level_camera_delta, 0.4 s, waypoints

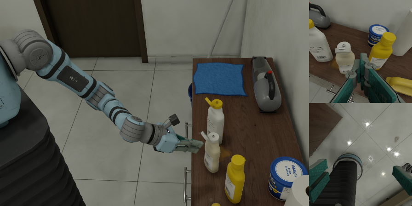R -378 691 64, 0 100 0, -77 0 -64, 120. L 67 806 642, 81 57 15, 25 -10 -96, 0. Camera 1017, -6 69 73, 100 8 0

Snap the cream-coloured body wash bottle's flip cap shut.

R500499501500500500500 L500528543500500500500
